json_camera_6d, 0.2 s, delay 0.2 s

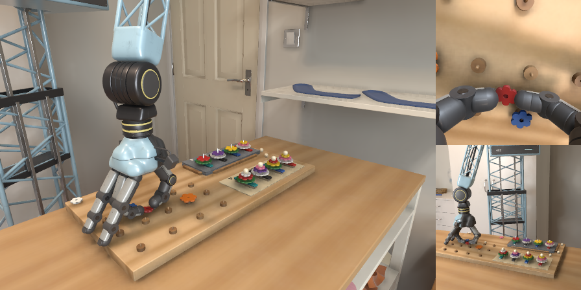R -159 145 643, 1 95 32, -64 26 -73, 17, tips 0 -24 157, 30 117 164, 0 17 159, -30 116 165. Camera 373, -1 -95 -32
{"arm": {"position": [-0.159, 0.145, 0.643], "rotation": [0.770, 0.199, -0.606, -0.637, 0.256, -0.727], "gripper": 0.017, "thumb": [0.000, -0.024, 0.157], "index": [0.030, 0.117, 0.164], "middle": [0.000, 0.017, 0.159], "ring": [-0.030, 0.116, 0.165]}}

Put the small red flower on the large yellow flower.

{"arm": {"position": [-0.150, 0.112, 0.647], "rotation": [0.797, 0.187, -0.574, -0.604, 0.264, -0.752], "gripper": 0.001, "thumb": [0.000, -0.020, 0.156], "index": [0.030, 0.109, 0.170], "middle": [0.000, 0.013, 0.158], "ring": [-0.030, 0.105, 0.171]}}
